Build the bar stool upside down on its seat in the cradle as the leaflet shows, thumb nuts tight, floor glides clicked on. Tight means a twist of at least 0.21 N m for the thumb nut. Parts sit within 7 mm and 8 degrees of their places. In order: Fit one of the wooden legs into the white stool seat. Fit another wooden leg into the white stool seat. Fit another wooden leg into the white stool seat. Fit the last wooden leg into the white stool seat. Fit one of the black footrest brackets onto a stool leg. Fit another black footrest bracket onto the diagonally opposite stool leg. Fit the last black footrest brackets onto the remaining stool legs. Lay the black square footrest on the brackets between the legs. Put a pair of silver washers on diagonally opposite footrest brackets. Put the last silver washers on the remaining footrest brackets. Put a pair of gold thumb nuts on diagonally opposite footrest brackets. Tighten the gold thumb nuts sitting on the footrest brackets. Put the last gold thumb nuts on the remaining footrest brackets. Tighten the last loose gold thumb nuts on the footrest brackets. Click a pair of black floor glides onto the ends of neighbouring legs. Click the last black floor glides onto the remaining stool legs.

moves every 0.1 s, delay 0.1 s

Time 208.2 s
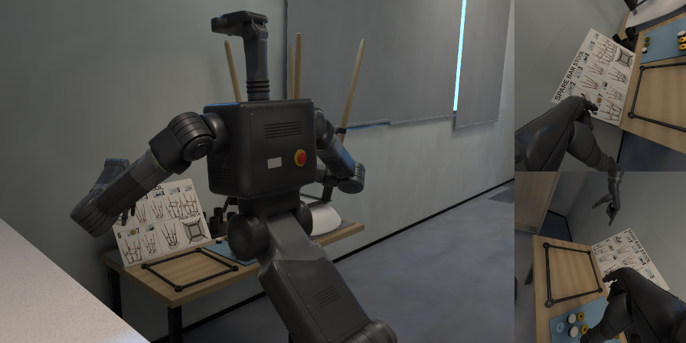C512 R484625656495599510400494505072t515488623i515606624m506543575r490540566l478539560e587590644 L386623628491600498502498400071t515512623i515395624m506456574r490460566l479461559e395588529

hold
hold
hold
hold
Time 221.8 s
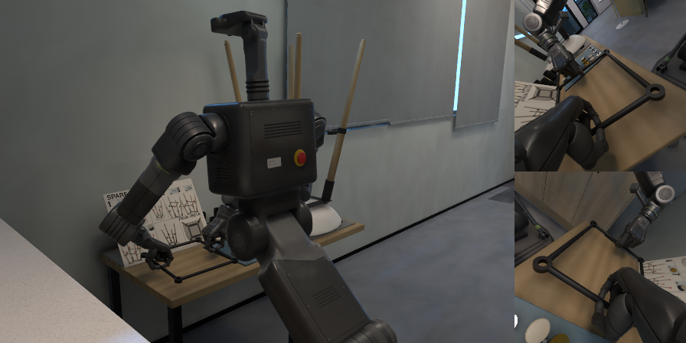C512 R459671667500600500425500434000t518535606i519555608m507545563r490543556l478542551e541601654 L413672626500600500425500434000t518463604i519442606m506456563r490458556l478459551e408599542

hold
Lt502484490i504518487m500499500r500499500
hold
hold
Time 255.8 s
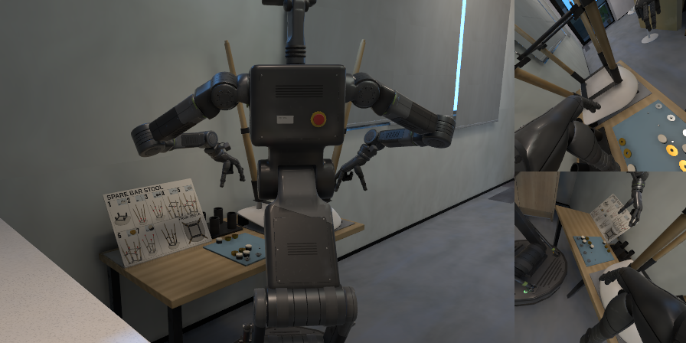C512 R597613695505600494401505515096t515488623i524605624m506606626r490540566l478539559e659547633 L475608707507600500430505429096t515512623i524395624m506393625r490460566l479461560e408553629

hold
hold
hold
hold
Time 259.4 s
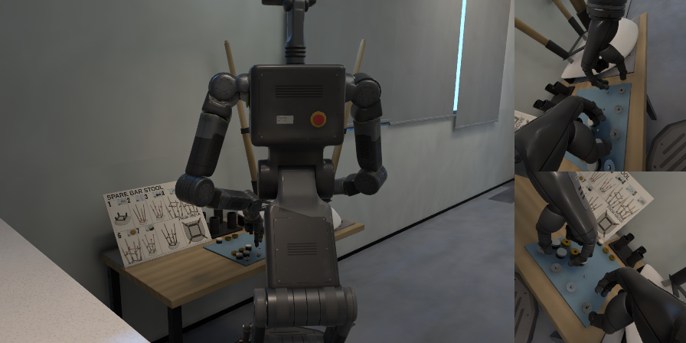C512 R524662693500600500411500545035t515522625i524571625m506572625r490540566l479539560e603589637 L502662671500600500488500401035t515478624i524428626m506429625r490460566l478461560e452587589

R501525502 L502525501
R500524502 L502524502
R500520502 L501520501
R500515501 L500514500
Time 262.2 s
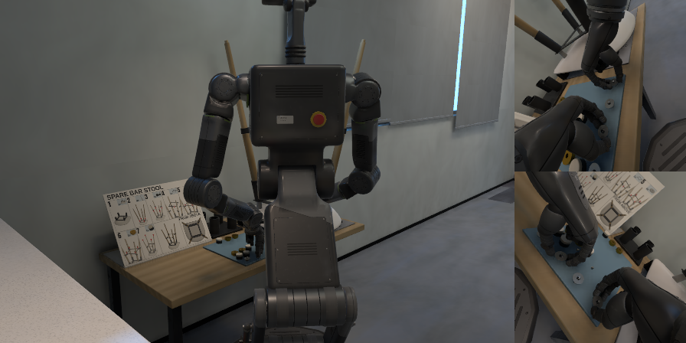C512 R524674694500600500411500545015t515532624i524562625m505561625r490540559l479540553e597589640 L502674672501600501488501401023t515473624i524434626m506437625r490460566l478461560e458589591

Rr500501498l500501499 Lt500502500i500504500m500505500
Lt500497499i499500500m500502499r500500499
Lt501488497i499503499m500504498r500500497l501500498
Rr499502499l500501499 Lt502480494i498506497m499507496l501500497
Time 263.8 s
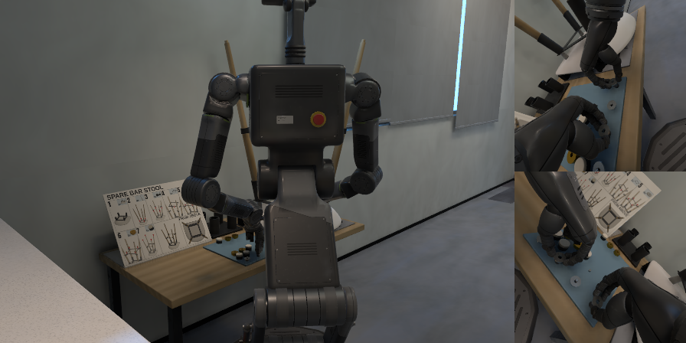C512 R524669694500600500411500545015t515532624i524562626m505562625r490543556l478542551e600589638 L502669672501600500488500401016t515470624i524438625m506441625r490459557l478459552e456588590

R515448501500502500500 L502456521499501501500t501487496m500506497r500498499
R520445501500503500500 L503453530499502501500
R522445501500503500500 L505454534t501485496i498509497
R523445501500504500500 L505454536500502500500t501488496i499507497m500504498
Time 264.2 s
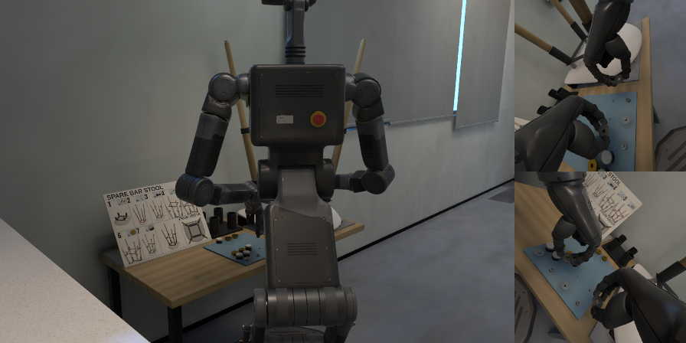C512 R530649694500600501412500548015t515532624i524562626m505561625r490543556l478542551e610588635 L503652679500600500487500401016t515470624i524438626m506441625r490457556l478458551e451588595

R524446501499504499500 L505456536500503500500
R524446501499504499500 L504456537500503501500
R525446503500504500500e521490503 L504456537500502501500t501488497m500505498
R525446507500504500500e519489507 L504455537500502500500
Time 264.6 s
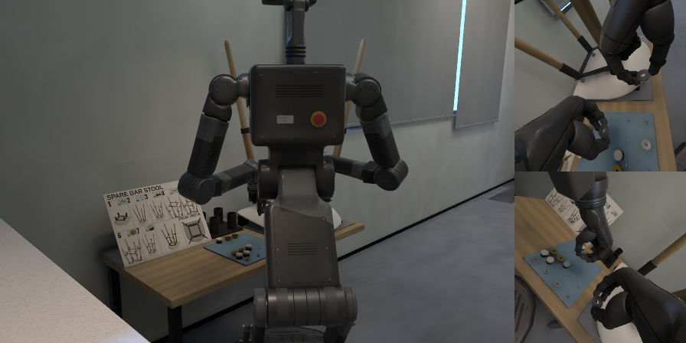C512 R539627693501600501415500553015t515532624i524562626m505561625r490543556l478542551e621584634 L505634693499600500483500401016t515470624i524438625m506440625r490457556l478458551e451589608

R525447510500505500500 L504455536500502500500
R525447515499506499500 L504454535500502500500
R525449518499506499500 L504454534500502501500e507492547
R525451523500507499500 L504452533500502500500
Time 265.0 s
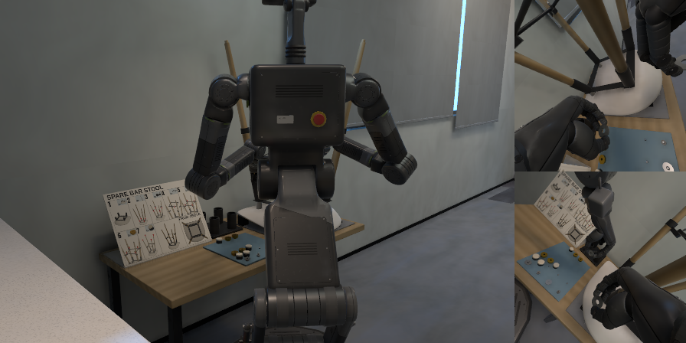C512 R550605697501600502419500559015t515532624i524562626m505561625r490543556l478542551e628579637 L507616708498600500481500402016t515470624i524438625m506440625r490457556l478458551e455589625

R525453527500508500500 L504452533500503500500
R524455531500508500500 L504451531
R523457535500508499500 L504451530500502501500e501475550
R522460538500509499500 L503451529500502501500e499471549
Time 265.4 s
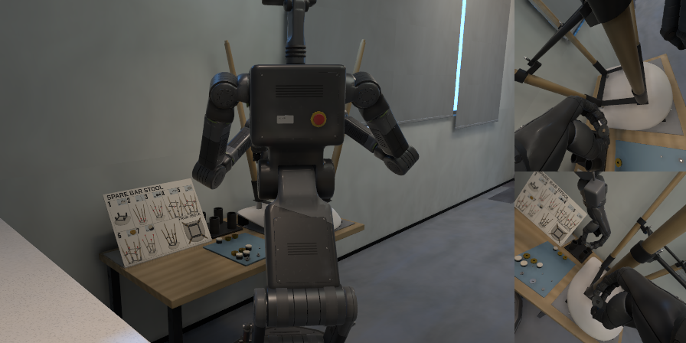C512 R560586707501600502426500567015t515532624i524562626m505561625r490543556l478542551e632572648 L509597721498600500477500403016t515470624i524438625m506440625r490457556l478458551e458584644

R522461541500510499500 L502450529500502500500e497466549
R521464542500510499500 L502451529500502499500e499465544
R520464543500510499500 L501451531500502500500e496459543
R519466545501510499500 L499453533500503500500e498457540
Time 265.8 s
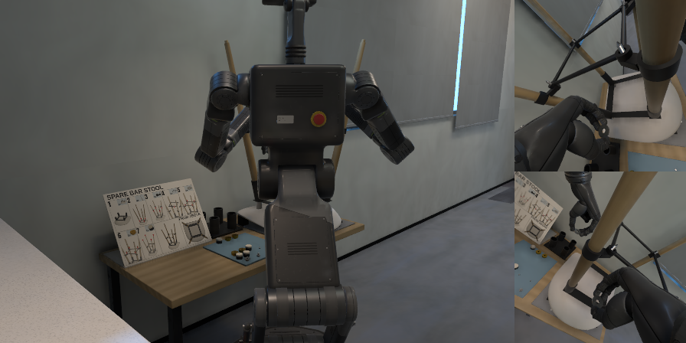C512 R569571724502600501435501576015t515532624i524562626m505561625r490543556l478542551e631564660 L510577733497600500475499403016t515470624i524438625m506440625r490457556l478458551e458571663

R518469546501510499500 L497456535500503500500e497455536
R518470548501511499500 L495458539500502500500e498454532
R517472548501511499500 L493462542501502500500t502486496i498508498e502455527
R516474550501512499500 L491468545501502500500t502484496m500506498e503455523
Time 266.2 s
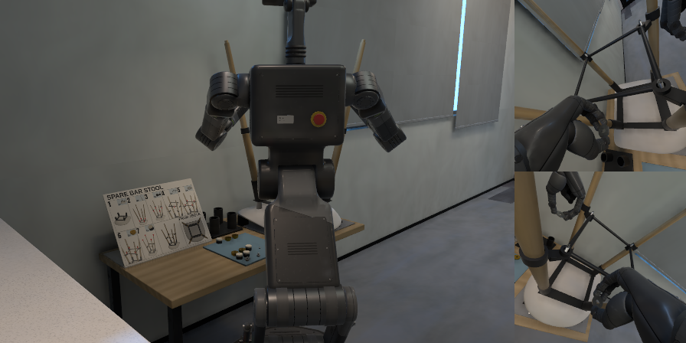C512 R578558743503600501447501585015t515532624i524562626m505561625r490543556l478542551e627555673 L509559748497600499471498404016t515470624i524438625m506440625r490457556l478458551e457553679

R515476551501512499500 L488473548501502500500t502483495i498510497m500507497e507456520
R514479553501512499500 L486478551501502501500t502482494m500508497e514458518
R513483552501511499500 L486484549501503501500i498511496e520460516
R512491545501510499500 L488493542
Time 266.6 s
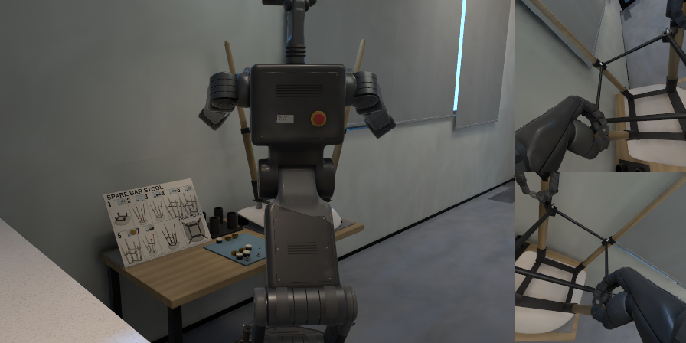C512 R584549764504600500462502592015t515532624i524562626m505561625r490543556l478542551e620543684 L505548768496600499468498405015t515470624i524438625m506440625r490457556l478458551e460534687

R509499534501508499500t501519494 L490501532501501500500
R505503518 L494504517
R502501506 L497502505
Lt502485496i499509497m500506497
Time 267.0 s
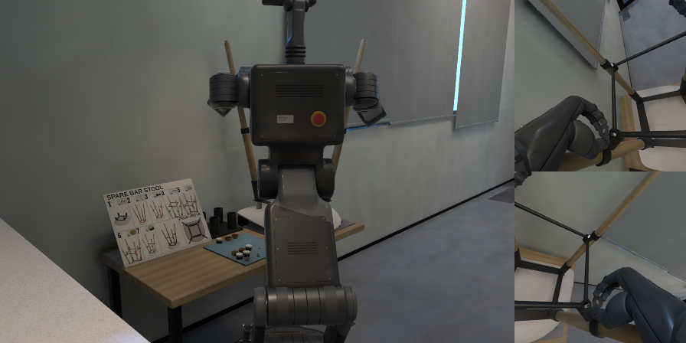C512 R588547779505600499472503596015t515532624i524562626m505561625r490543556l478542551e613534690 L502547782495600499466497406015t515470624i523438625m506441625r490457556l478458551e468523691

L499500498501500500500t502488497i499508498m500505498
L499500499
L499500499m500504498
hold
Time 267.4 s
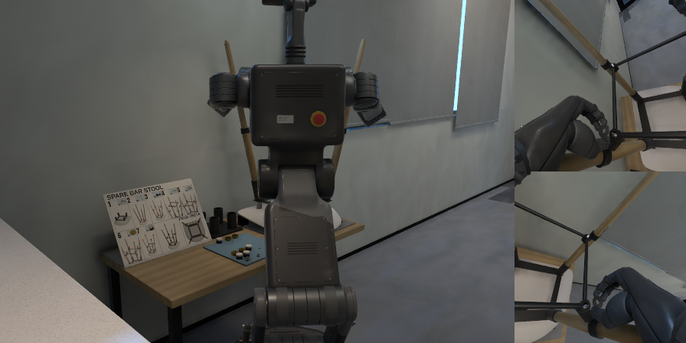C512 R589547779505600500472502596015t515532624i524562626m505561625r490543556l478542551e613534690 L502547782495600500466499406016t515470624i524438625m506441625r490457556l478458551e467523691

R498498498 L499499497
R497498497 L498499497
R498498497
hold
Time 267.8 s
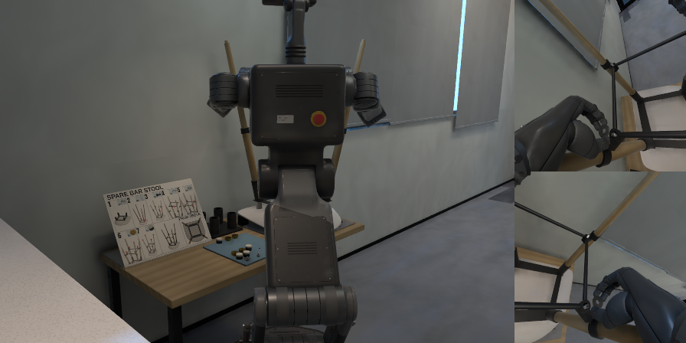C512 R588547779505600500472502596015t515532624i524562626m505561625r490543556l478542551e613534690 L501547782495600500466499406016t515470624i524438625m506440625r490457556l478458551e467524691

hold
hold
R499506498 L500506498
R498512496 L500513498
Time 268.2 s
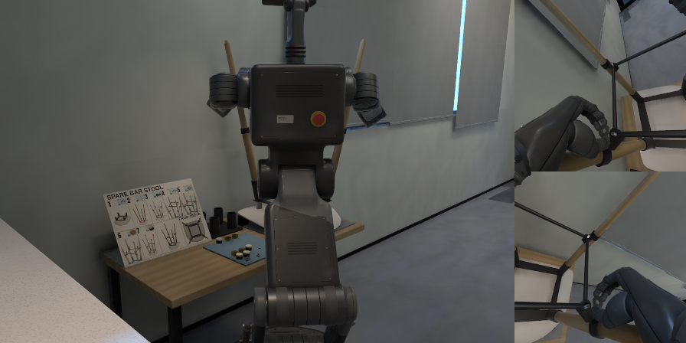C512 R588547779505600500472502596015t515532624i524562626m505561625r490543556l478542551e614534690 L501548782495600500466499406016t515470624i524438625m506440625r490457556l478458551e467524691

R499514496 L499515498
R499511498 L499511498
R500509499 L499509498
R500508498 L499508498
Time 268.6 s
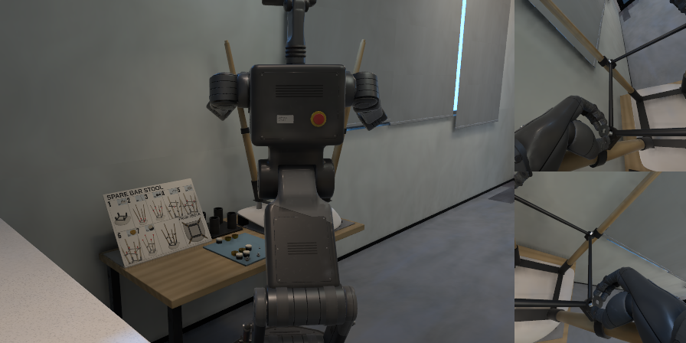C512 R588553778505600500472502596015t515532624i524562626m505561625r490543556l478542551e614538689 L501553782495600500466498406016t515470624i524438625m506440625r490457556l478458551e467527690

R500505498 L499505499
L499501499
hold
hold
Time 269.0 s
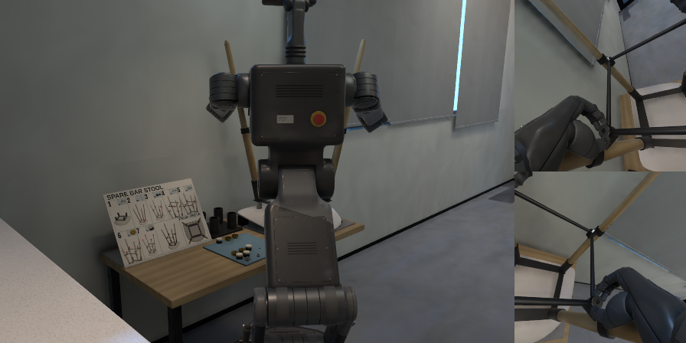C512 R588555778505600500472502596015t515532624i524562626m505561625r490543556l478542551e614539688 L501556782495600500466498406016t515470624i524438625m506440625r490457556l478458551e466529690

hold
hold
L499498498
hold
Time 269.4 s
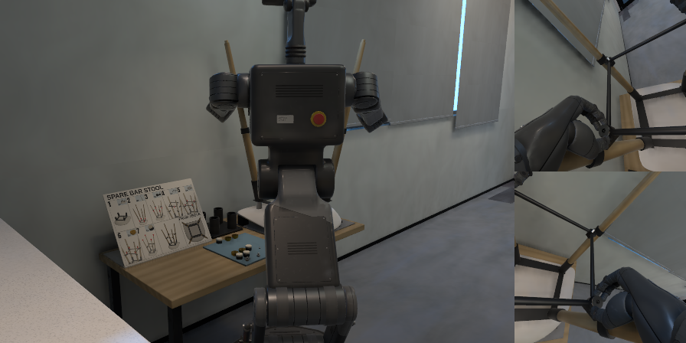C512 R588555778505600500472502596015t515532624i524562626m505561625r490543556l478542551e614539688 L501555782495600500466499406016t515470624i524438625m506440625r490457556l478458551e466529690

L499498498
R499498498
hold
hold
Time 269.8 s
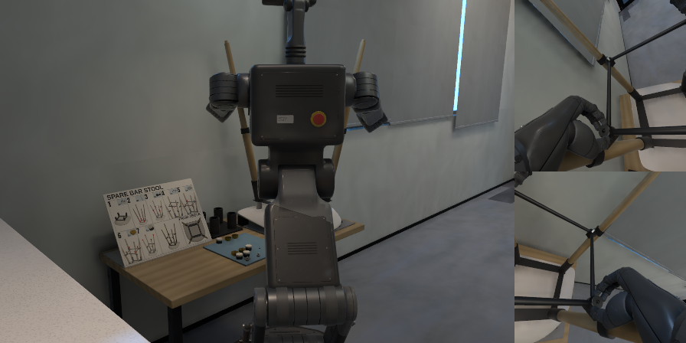C512 R588555778505600500472502596015t515532624i524562626m505561625r490543556l478542551e614539688 L501555782495600500466499406016t515470624i524438625m506440625r490457556l478458551e466529690

R500501499 L499502498
R500504499 L499504498
R500504499
hold
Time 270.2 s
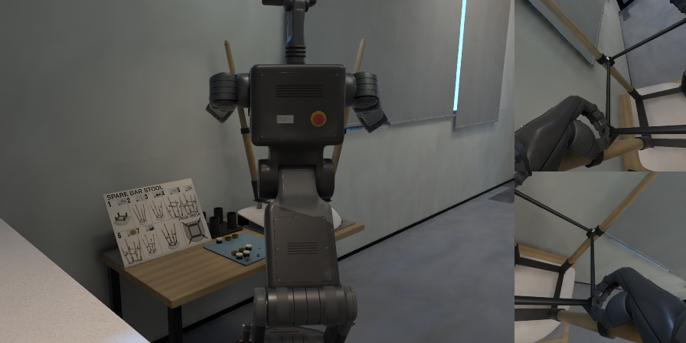C512 R588556778505600500472502596015t515532624i524562626m505561625r490543556l478542551e615540688 L501556782495600500466498406016t515470624i524438625m506440625r490457556l478458551e466530690

hold
L499499498
hold
Rt500510497i499494498m500496499 Lt500494499i499504499m500502500
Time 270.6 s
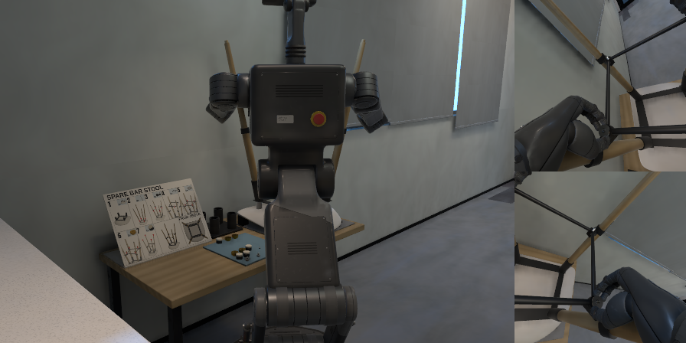C512 R588557778505600500472502596015t515532624i524562626m505561625r490543556l478542551e615540688 L501556782495600500466499406016t515470624i524438625m506440625r490457556l478458551e466530690

Rt500501500i500499500m500499500 Lt500501500i500501500m500501500
Rt500499500i500501500m500501500 Li500499500m500499500
Rt500499500i500502500m500502500 Lt500501500i500498500m500498500
Rt500499500i500502500m500502500 Lt500501500i500497500m500497500
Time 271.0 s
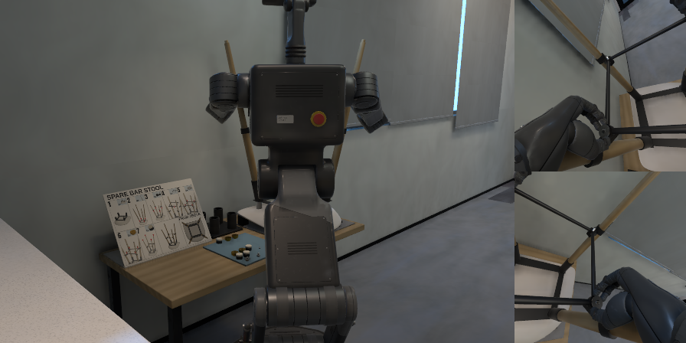C512 R588557778505600500472502596018t515530625i524563626m505562625r490543556l478542551e615540688 L501557782495600500466499406019t515472624i524437626m506440625r490457556l478458551e466530690

Rt500498500i500503500m500503500 Lt500502500i500497500
Rt500496500i500504500m500505500r500498504l500498503 Lt500503500i500496500m500495500r500501501l500501501
Rm501504500r500499504l500499503 Lt500502500m500495500r500501502
Rm501502500r500498507l501498505 Lr500502506l501502505
